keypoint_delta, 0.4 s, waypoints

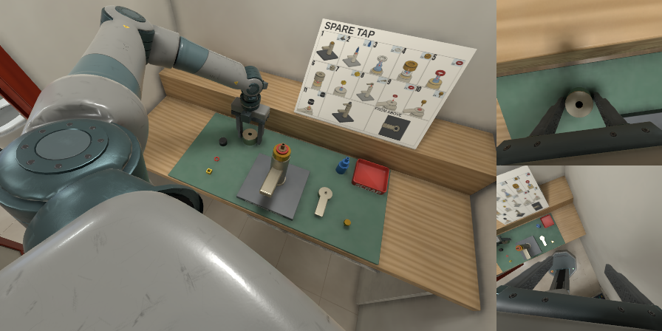R 416 -59 93, 12 99 -7, 54 -12 -83, 128. L 6 694 607, 0 100 0, 91 0 -42, 72. Base. Head 44 56. Camera 718, 0 83 56, 100 0 0

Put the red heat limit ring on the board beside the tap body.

R500500501499500499499500499 L500480499504500500496499504 B500500500 E499500
